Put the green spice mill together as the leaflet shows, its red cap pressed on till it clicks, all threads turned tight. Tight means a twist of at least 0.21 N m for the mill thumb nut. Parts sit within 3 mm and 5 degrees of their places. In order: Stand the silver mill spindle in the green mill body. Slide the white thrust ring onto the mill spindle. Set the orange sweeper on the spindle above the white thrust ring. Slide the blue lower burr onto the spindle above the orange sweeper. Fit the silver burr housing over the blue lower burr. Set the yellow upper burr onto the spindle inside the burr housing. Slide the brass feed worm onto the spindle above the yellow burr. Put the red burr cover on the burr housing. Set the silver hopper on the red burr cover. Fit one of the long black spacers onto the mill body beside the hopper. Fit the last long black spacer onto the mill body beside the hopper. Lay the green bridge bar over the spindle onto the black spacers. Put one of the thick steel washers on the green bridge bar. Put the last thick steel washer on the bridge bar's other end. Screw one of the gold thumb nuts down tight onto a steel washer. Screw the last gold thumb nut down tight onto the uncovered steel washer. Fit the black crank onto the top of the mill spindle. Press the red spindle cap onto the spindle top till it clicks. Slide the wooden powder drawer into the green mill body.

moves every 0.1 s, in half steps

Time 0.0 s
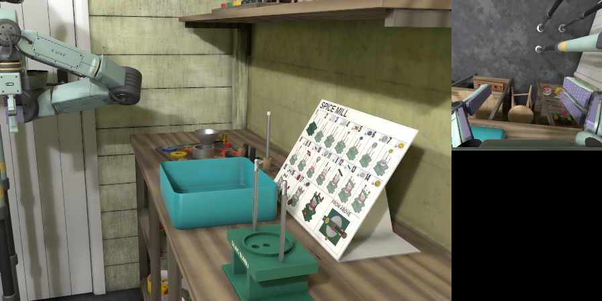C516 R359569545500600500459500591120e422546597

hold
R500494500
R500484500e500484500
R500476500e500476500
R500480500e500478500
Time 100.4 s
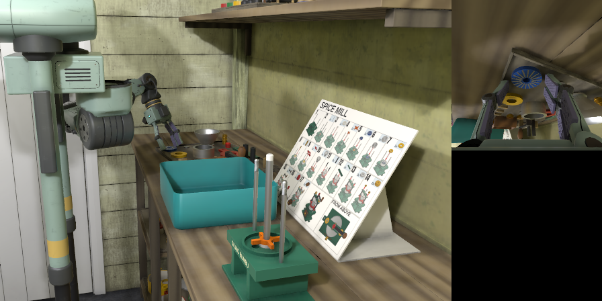C516 R446608666540587472561497579067e380571604

hold
hold
hold
hold
hold
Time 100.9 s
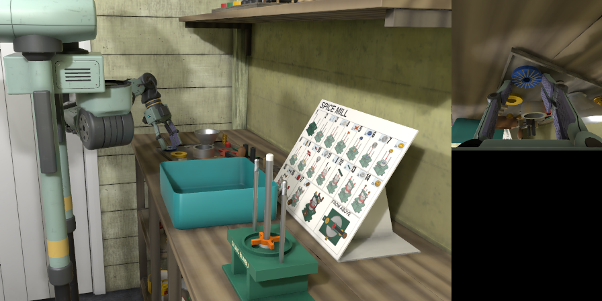C516 R446608666540587472561497579055e380570604

hold
hold
hold
R500484498
R503466494498498500500
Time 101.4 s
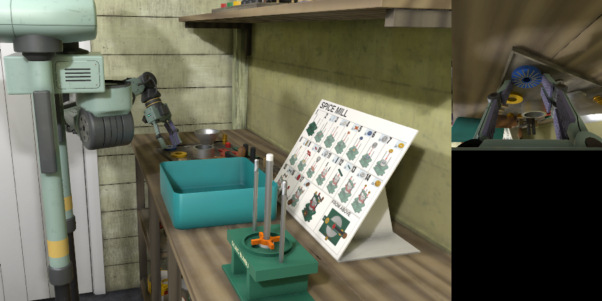C516 R446606665540587472561497579055e380570604

R515452480
R527450460500496500500
R544456438500494500500e474490485
R556466422500492500500e469496480
R561472415498490498500e473502481
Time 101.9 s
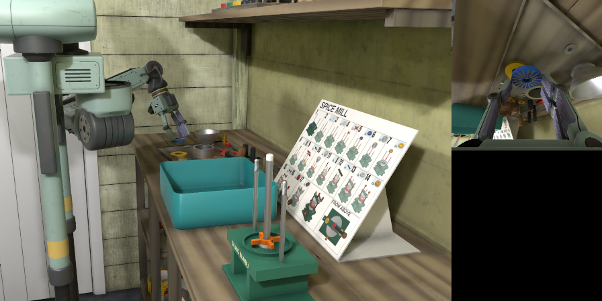C516 R456595651541588475557497582055e375567601

R561470415498490498500e480496487
R561470411498490498500e485494490
R560470409500492500500e491494493
R558470409500492498500e496490497
R554472410498490498500e498484498
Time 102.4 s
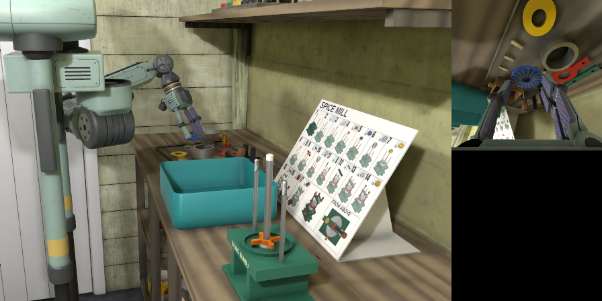C516 R471588627544587479549497587055e371565598

R552474408498490498500e500482500
R554468406500490498500e505478505
R552470406500490498500e511472507
R552472406498490500500e515464510
R550472404498492498500e520464511
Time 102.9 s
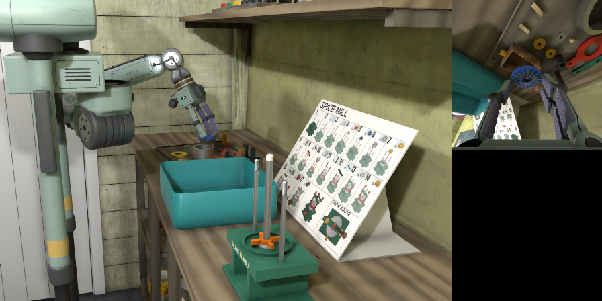C516 R485581603545587483541497591055e373558599

R547470403500492498500e524462513
R545470401500490498500e528452512
R543470403498490500500e532444514
R543472403498490498500e542440512
R543470399500490498500e550434511
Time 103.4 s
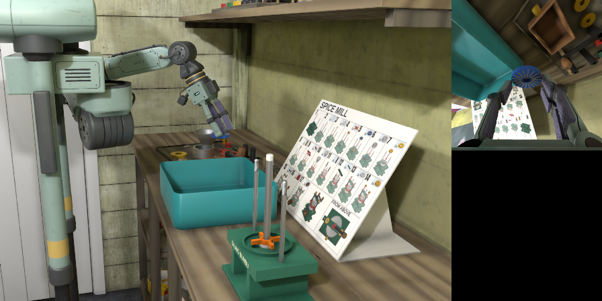C516 R497573576547587487532497595055e381545602

R541470400500492498500e554430509
R537470400498492498500e559424502
R537470398498490500500e574434508
R535472398500490500500e598460521
R534472396500490498500e623482530
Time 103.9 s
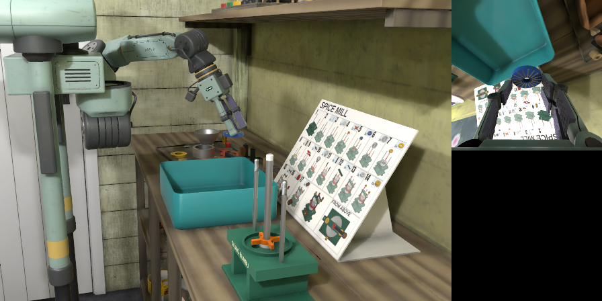C516 R506566550548587492523496597055e400527605

R531472399498492498500e632488523
R526472396498492500500e645484511
R526470394500490500500e657480495
R526470394500490498500e658478477
R522472396498490498500e654482461
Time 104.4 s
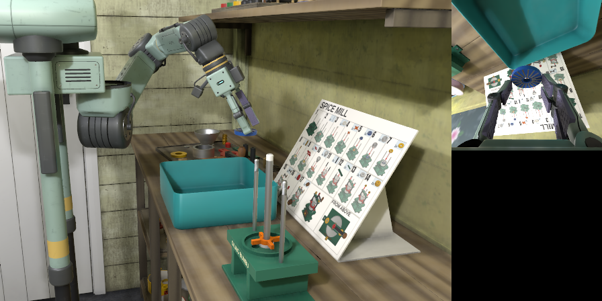C516 R513559522549587496515497599055e439522605

R520472396498490500500e654482445
R518474395500490500500e650484427
R516474393500490500500e642488412
R514472393500490498500e632496401
R514470391500492498500e615490392
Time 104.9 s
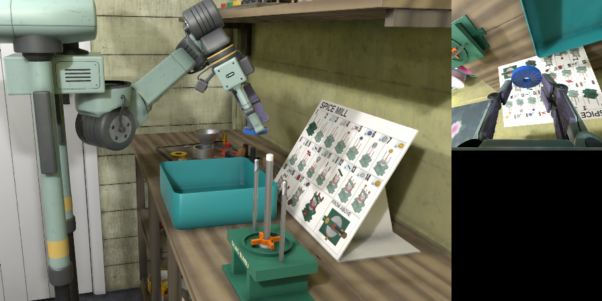C516 R517552494549587500505497600055e477518585

R512472391500492500500e594486386
R508474394500492500500e569478386
R508474392498490498500e563486381
R506472392498490498500e544482381
R504472393500492500500e528476381
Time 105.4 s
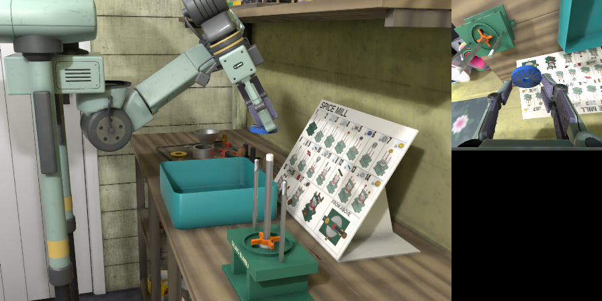C516 R519545466548587505496497600055e496513553

R502472395500492498500e526488381
R499472391498492498500e520492378
R500476399498492498500
R500476407500494498500
R498484428500496498500
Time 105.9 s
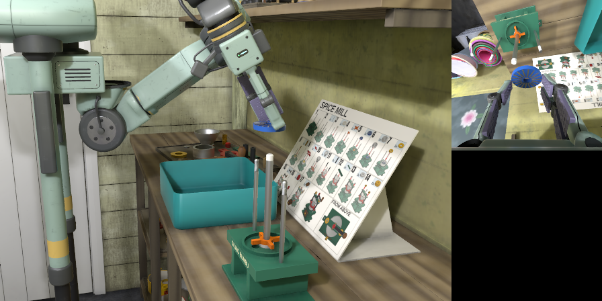C516 R519538439548587509488496599055e498510523

R500494452500498500500e499506448
R503502475498498500500
R501508490
R500508498
R500504500
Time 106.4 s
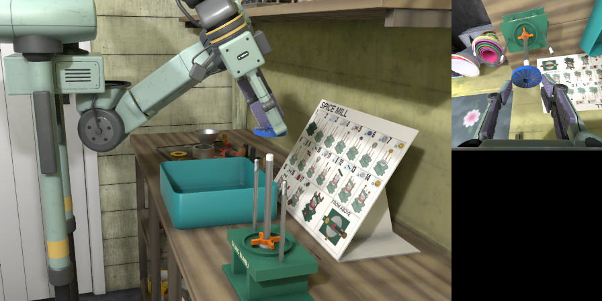C516 R519539435548587509487497599055e499511515

hold
R500500500
hold
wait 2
R498512500
R498526500
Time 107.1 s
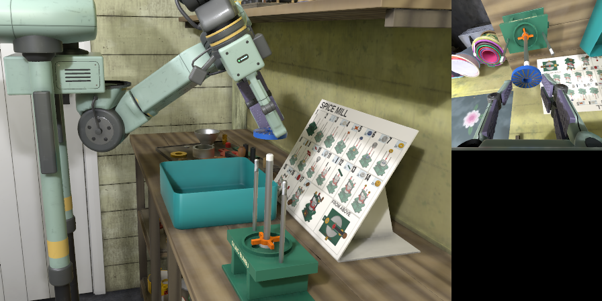C516 R519541435548587509487497599055e499511516

R498532502
R498530502
R498526500
R500520500
R500512500
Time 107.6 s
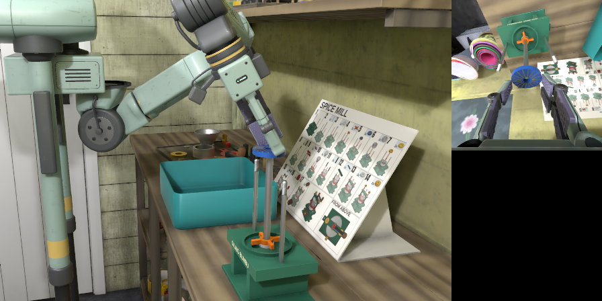C516 R519548435548587509487497599055e501515517

R500510500
hold
R500504500
hold
hold
hold
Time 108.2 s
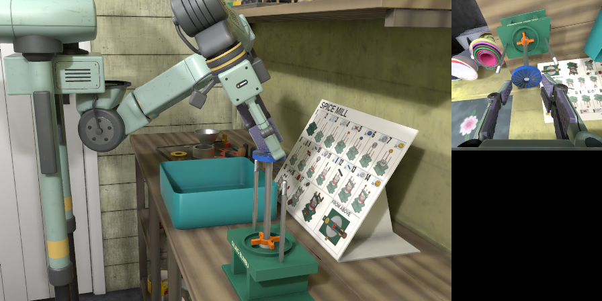C516 R519549435548587509487497599055e502516517

R500514498
R500532498e504508503
R500550500e509514505
R500564500e515522504
R500582500e519534504
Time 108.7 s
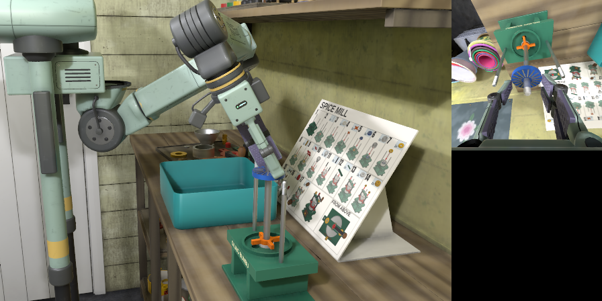C516 R519559435548587509487497599055e504519517

R502596500e521540503
R500596500e520542501
R498584500e516536500
R498562500
R500542500
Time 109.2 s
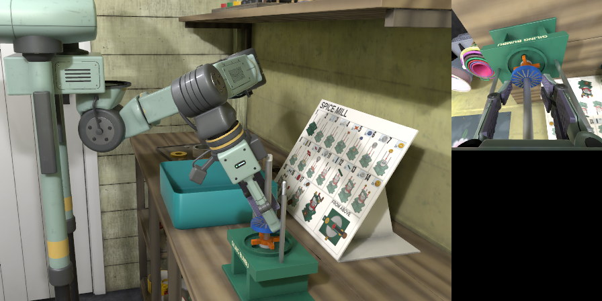C516 R519582435549587509487497599055e508528517

R500526500
R500532500
R500534500
R502536500501500504512
hold
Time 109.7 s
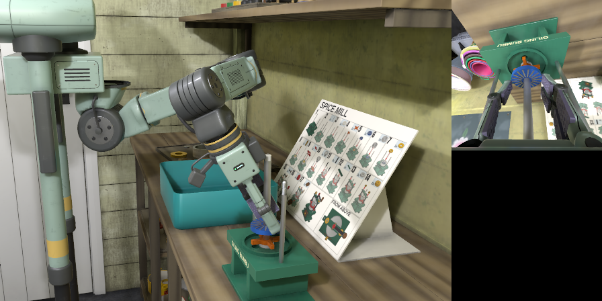C516 R519582435549587509487497599055e509529517

hold
hold
hold
R498498500500500500500
hold
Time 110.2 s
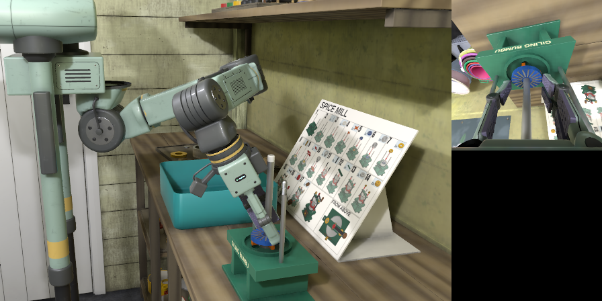C516 R519587434548587509487497599061e509531517

hold
hold
hold
R492484499
R477468497
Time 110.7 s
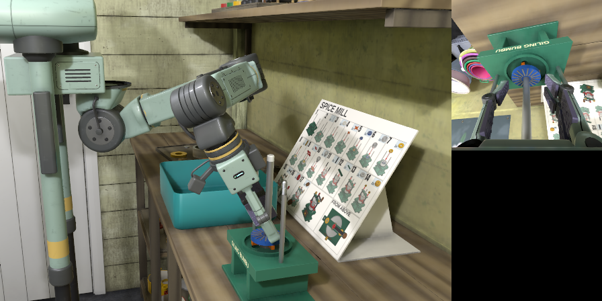C516 R518584434548587509487497599067e509530517

R453462492e488472484
R432464491
R428466504
R441472524500500500526
R461474554
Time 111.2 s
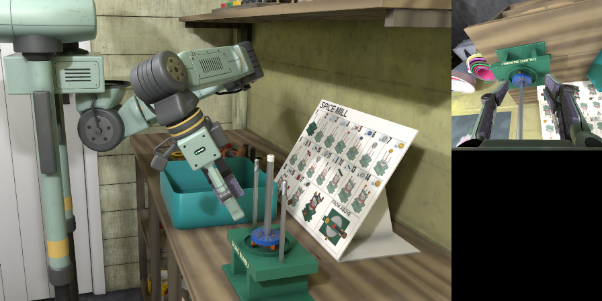C516 R502575437548587508488497599071e506524515

R477470582e495480571
R487466599502500498500e492480592
R490466604e491488598
R488466609e488496603
R488464607500498500500
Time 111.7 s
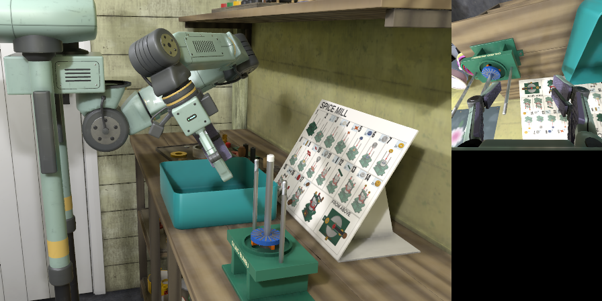C516 R498566463550586508488498599093e504521537

R488464609e476504608
R490464608e455488617
R490464608502500500500e441486619
R488464609e429490621
R488468609502498500500e417496620
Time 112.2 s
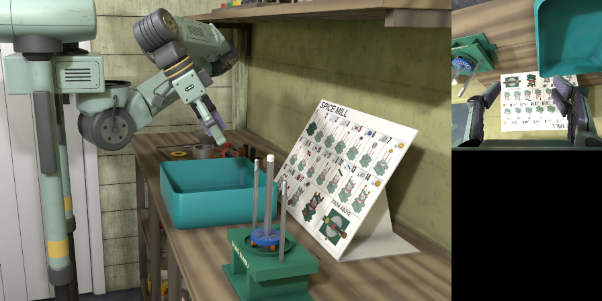C516 R495557491551586507488498599093e492520568

R488468609502498498500e395496621
R488468609e375500620
R488468609e362508613
R486472609e356520600
R487478611e347534589
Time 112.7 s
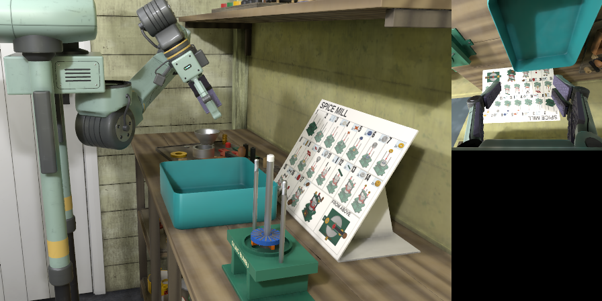C516 R492549519552585508488498599093e460522598

R489486611500498498500e340546574
R487492613e336554558
R487500611502500498500e339556536
R487508611e337560520
R486516609e345558501
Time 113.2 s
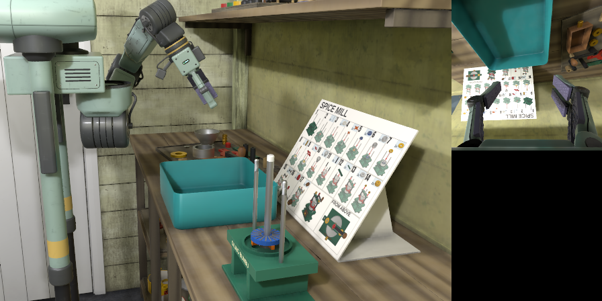C516 R489549549553585507488499599093e418537612

R486522607500498498500e372566491
R486530607e402582491
R488538607e409580484
R490544604e427580482
R488546603502500498500
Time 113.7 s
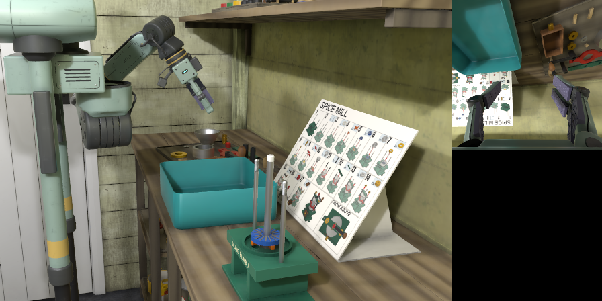C516 R485558576554584507488500599093e391558609

R487548601e463590481
R490550602e467580478
R489548598502498500500
R489550600
R489550598502498500500
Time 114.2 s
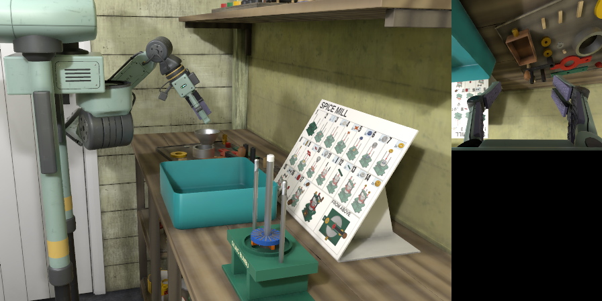C516 R482571603555583507488500599093e383580603

R489552598e489554479
R489552600500498498500e493544481
R491550600e496538484
R491552600e503532490
R491552598e505524493
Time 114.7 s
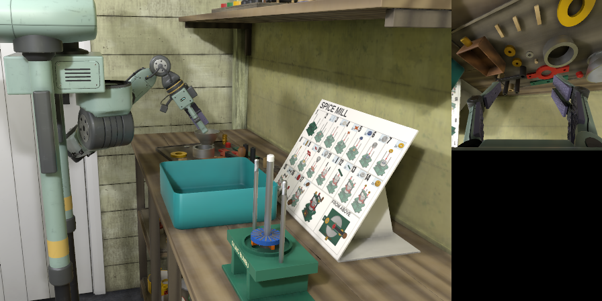C516 R479584629556582507487501599093e381592599

R492548592502500500500e508520497
R493546586e508514499
R497536565
R498528545
R501520522
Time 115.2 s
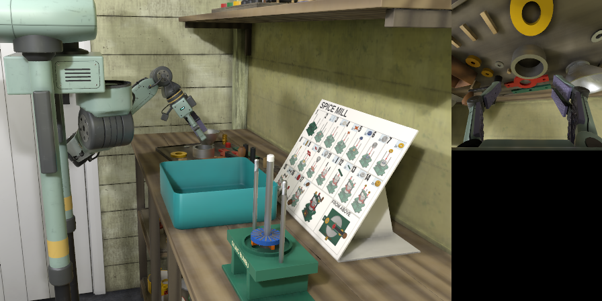C516 R477594647557582507488500599093e383596598

R501514510
R502508502
R500506500
hold
hold
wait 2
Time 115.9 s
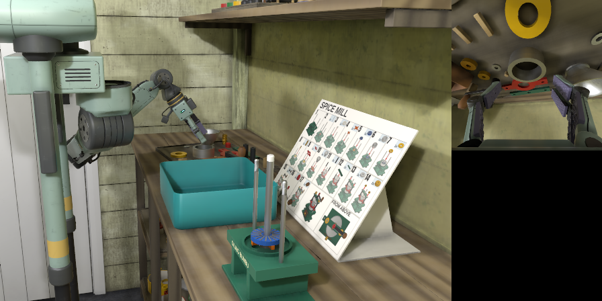C516 R477596647557582507487500599093e383597598

hold
R502516500
R502532500
R502538500
R500536500
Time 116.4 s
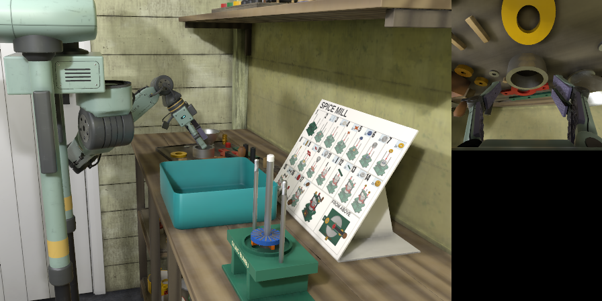C516 R477602647557582507487500599093e383601596

R500526500
R500518500
R498510500
R498506500
hold
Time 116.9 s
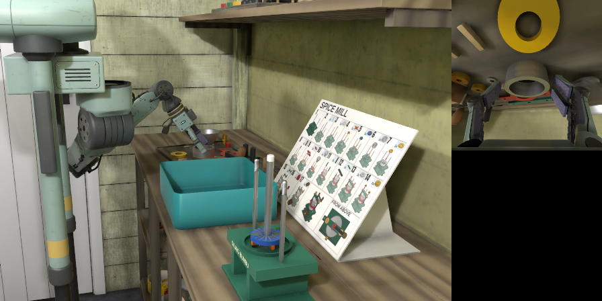C516 R477606647557582507487500599093e383604594

hold
R500500500500500498474
hold
hold
hold
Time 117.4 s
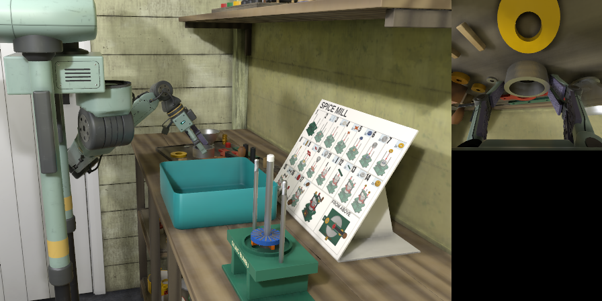C516 R477606647557582507487500599078e383604594

hold
hold
hold
hold
hold
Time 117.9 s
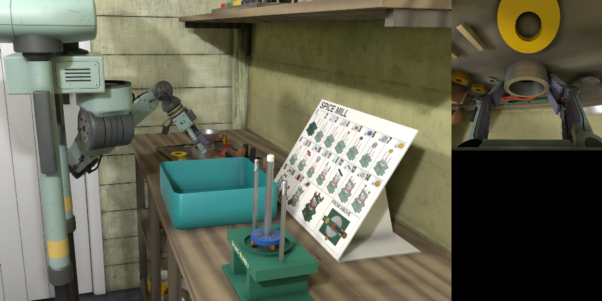C516 R477606647557582507487500599077e383604594

hold
R502482498e495482509
R503464492
R508448473500498500500
R518444451
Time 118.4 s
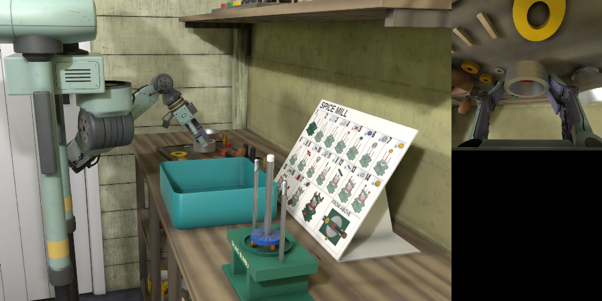C516 R479598643557582508486500599077e383600596

R527448430498498500500
R535452413498498500500e506480513
R536454404498496500500e504476514
R534454405
R532456405498498500500
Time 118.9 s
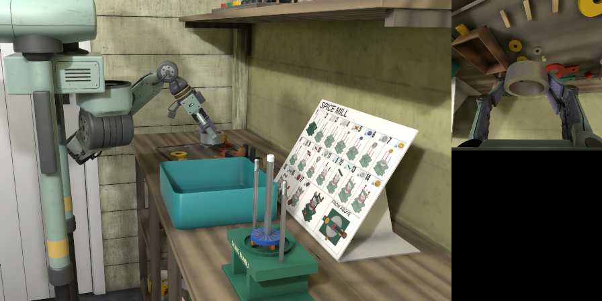C516 R487585620556582509483501599077e384594600

R533456403498498500500
R532454405498498500500e524456529
R531454401498498498500e530446530
R531454401498496498500e535440532
R531456401
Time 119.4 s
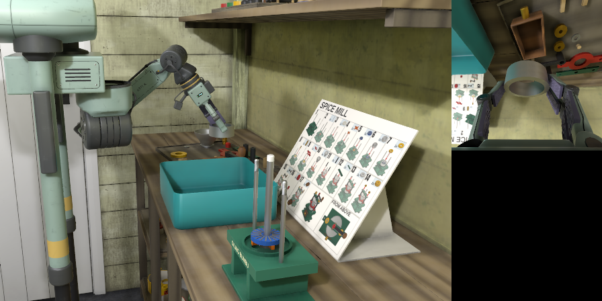C516 R495574594556582510480502598077e392582607

R529456403496498501500
R527458403496498501500
R527458400498498498500e566416523
R525458402498498498500
R525460398498496498500
